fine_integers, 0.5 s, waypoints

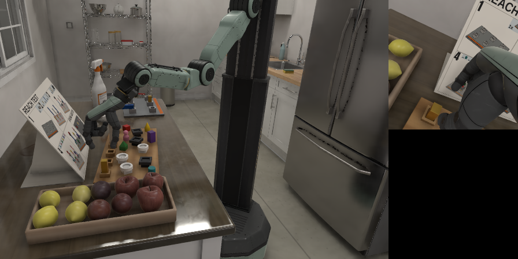R 816 -247 1038, 15 11 -98, 53 -85 -1, 29, tips 20 22 148, 19 89 150, 8 52 89, -13 49 80. Base. Camera 1481 362 1462, -85 -36 -39, -40 91 4
81565,-24651,103842,-29521,-8397,-2729,2935,1980,2230,14850,1933,8940,14962,834,5210,8914,-1330,4866,7985,0,0,0

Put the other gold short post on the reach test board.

82405,-23913,100630,-29490,-8613,-2949,2955,1980,2330,14850,2001,8894,14979,832,5218,8934,-1332,4902,7913,-2,1,-1
